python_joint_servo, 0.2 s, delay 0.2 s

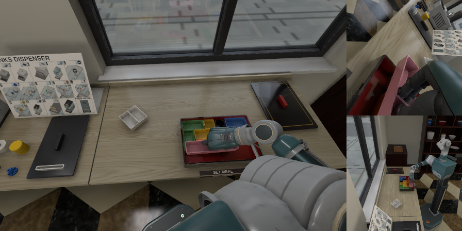R joints -55 38 33 128 86 -54 -83, 266 -295 103, 32 -4 -95, 41 91 10, 0, tips 15 38 124, 23 51 126, 6 52 125, -10 42 56, -22 42 51. Torso joints 751. Base. Head -29 56. Camera 111 -40 701, 49 -27 -83, -49 -87 0
arm.servo_j([-0.955, 0.672, 0.583, 2.238, 1.505, -0.941, -1.445])
arm.gripper.move(0.000)
arm.move_thumb(0.015, 0.038, 0.124)
arm.move_index(0.023, 0.051, 0.126)
arm.move_middle(0.006, 0.052, 0.125)
arm.move_ring(-0.010, 0.042, 0.056)
arm.move_little(-0.022, 0.042, 0.051)
torso.move(0.751)
base.move(0.000, 0.000, 0.000)
head.move(-0.508, 0.975)

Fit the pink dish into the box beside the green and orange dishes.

arm.servo_j([-0.947, 0.520, 0.593, 2.246, 1.458, -1.016, -1.510])
arm.move_thumb(0.017, 0.055, 0.118)
arm.move_index(0.021, 0.043, 0.122)
arm.move_middle(0.005, 0.045, 0.120)
arm.move_ring(-0.010, 0.042, 0.057)
